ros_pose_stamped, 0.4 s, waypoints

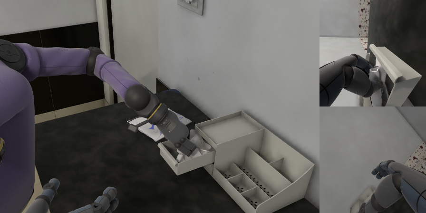R 511 -77 1063, 10 99 -6, 99 -10 10, 83, tips 17 -11 104, 26 92 107, 7 92 107. L 592 355 846, 50 49 -71, -70 72 0, 3, tips 26 -30 105, 26 -49 105, 7 -49 105. Camera 728 -387 1435, -25 82 -52, 96 29 1
right_pose: {position: {x: 0.5111, y: -0.0773, z: 1.0634}, orientation: {x: -0.516, y: -0.513, z: -0.532, w: 0.433}}
right_gripper: {position: 0.0826}
right_thumb: {thumb_x: 0.0167, thumb_y: -0.0108, thumb_z: 0.1042}
right_index: {index_x: 0.0263, index_y: 0.0917, index_z: 0.1066}
right_middle: {middle_x: 0.0072, middle_y: 0.0917, middle_z: 0.1066}
left_pose: {position: {x: 0.5920, y: 0.3549, z: 0.8460}, orientation: {x: -0.349, y: 0.857, z: 0.140, w: 0.351}}
left_gripper: {position: 0.0033}
left_thumb: {thumb_x: 0.0255, thumb_y: -0.0301, thumb_z: 0.1054}
left_index: {index_x: 0.0263, index_y: -0.0490, index_z: 0.1047}
left_middle: {middle_x: 0.0072, middle_y: -0.0489, middle_z: 0.1047}

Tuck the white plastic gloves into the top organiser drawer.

right_pose: {position: {x: 0.5111, y: -0.0770, z: 1.0637}, orientation: {x: -0.515, y: -0.513, z: -0.533, w: 0.433}}
left_pose: {position: {x: 0.5940, y: 0.3618, z: 0.8362}, orientation: {x: -0.349, y: 0.855, z: 0.141, w: 0.357}}
left_gripper: {position: 0.0000}
left_thumb: {thumb_x: 0.0251, thumb_y: -0.0549, thumb_z: 0.0944}
left_index: {index_x: 0.0263, index_y: -0.0367, index_z: 0.0987}
left_middle: {middle_x: 0.0072, middle_y: -0.0355, middle_z: 0.0974}
